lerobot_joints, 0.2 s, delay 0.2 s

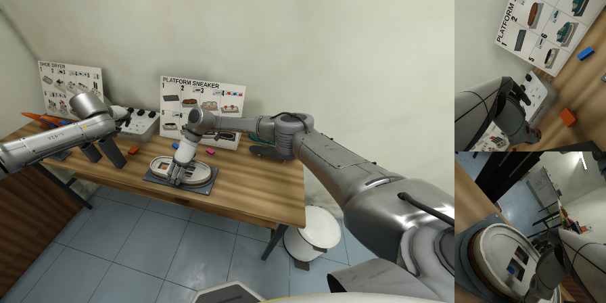R joints 69 23 -80 54 -55 70 52, 612 61 45, 18 31 -93, -86 50 0, 104, tips 8 -16 130, 25 118 132, 7 116 134, -11 116 130. L joints 65 53 -73 86 42 -50 25, 817 297 142, 22 37 -90, -86 51 0, 35, tips 13 -15 134, 16 -86 135, 7 -47 80, -11 -44 71. Torso joints 712. Base. Camera 135 -17 631, 67 -16 -73, -23 -97 0
{"right_j1.pos": 68.9, "right_j2.pos": 23.3, "right_j3.pos": -79.6, "right_j4.pos": 54.1, "right_j5.pos": -55.0, "right_j6.pos": 69.7, "right_j7.pos": 52.3, "right_grip.pos": 100, "right_thumb_x.pos": 8.1, "right_thumb_y.pos": -15.8, "right_thumb_z.pos": 130.1, "right_index_x.pos": 25.0, "right_index_y.pos": 118.1, "right_index_z.pos": 131.6, "right_middle_x.pos": 6.9, "right_middle_y.pos": 115.9, "right_middle_z.pos": 133.8, "right_ring_x.pos": -11.2, "right_ring_y.pos": 116.1, "right_ring_z.pos": 129.9, "left_j1.pos": 65.3, "left_j2.pos": 53.4, "left_j3.pos": -73.2, "left_j4.pos": 86.1, "left_j5.pos": 42.1, "left_j6.pos": -50.5, "left_j7.pos": 25.0, "left_grip.pos": 34, "left_thumb_x.pos": 12.8, "left_thumb_y.pos": -15.4, "left_thumb_z.pos": 134.0, "left_index_x.pos": 15.9, "left_index_y.pos": -86.2, "left_index_z.pos": 135.2, "left_middle_x.pos": 6.6, "left_middle_y.pos": -47.4, "left_middle_z.pos": 79.9, "left_ring_x.pos": -10.8, "left_ring_y.pos": -43.5, "left_ring_z.pos": 71.3, "t1.pos": 712.5, "forward.pos": 0.0, "left.pos": 0.0, "turn_left.pos": 0.0}

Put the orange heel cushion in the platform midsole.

{"right_j1.pos": 71.1, "right_j2.pos": 25.2, "right_j3.pos": -78.8, "right_j4.pos": 57.4, "right_j5.pos": -54.5, "right_j6.pos": 70.4, "right_j7.pos": 55.3, "right_grip.pos": 100, "right_thumb_x.pos": 8.1, "right_thumb_y.pos": -14.5, "right_thumb_z.pos": 131.3, "right_index_x.pos": 25.0, "right_index_y.pos": 116.1, "right_index_z.pos": 132.6, "right_middle_x.pos": 6.8, "right_middle_y.pos": 116.0, "right_middle_z.pos": 133.6, "right_ring_x.pos": -11.4, "right_ring_y.pos": 116.6, "right_ring_z.pos": 129.5, "left_j1.pos": 65.2, "left_j2.pos": 53.5, "left_j3.pos": -73.2, "left_j4.pos": 86.1, "left_j5.pos": 42.1, "left_j6.pos": -50.5, "left_j7.pos": 25.0, "left_grip.pos": 34, "left_thumb_x.pos": 13.2, "left_thumb_y.pos": -15.0, "left_thumb_z.pos": 133.9, "left_index_x.pos": 16.4, "left_index_y.pos": -86.9, "left_index_z.pos": 134.7, "left_middle_x.pos": 6.6, "left_middle_y.pos": -47.4, "left_middle_z.pos": 80.0, "left_ring_x.pos": -10.8, "left_ring_y.pos": -43.5, "left_ring_z.pos": 72.1, "t1.pos": 712.5, "forward.pos": 0.0, "left.pos": -0.1, "turn_left.pos": 0.0}
